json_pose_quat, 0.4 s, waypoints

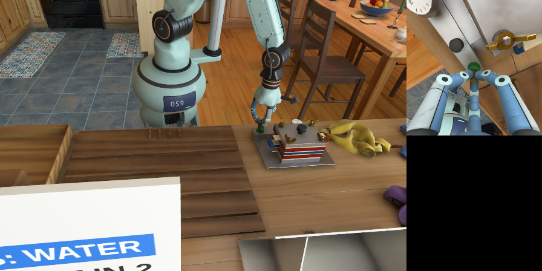R 360 217 77, 0 1 -100, 24 -97 -1, 5, tips 0 -11 147, 7 5 146, -10 6 146. Base. Camera 1040 -329 681, -70 32 -63, 38 92 5
{"arm": {"position": [0.360, 0.217, 0.077], "rotation": [0.003, -0.993, -0.121, -0.001], "gripper": 0.005, "thumb": [0.000, -0.011, 0.147], "index": [0.007, 0.005, 0.146], "middle": [-0.010, 0.006, 0.146]}, "base": [0.000, 0.000, 0.000]}

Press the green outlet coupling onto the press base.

{"arm": {"position": [0.358, 0.217, 0.074], "rotation": [0.002, -0.993, -0.121, 0.001], "gripper": 0.000, "thumb": [0.000, -0.003, 0.143], "index": [-0.001, 0.000, 0.141], "middle": [-0.001, 0.001, 0.141]}}
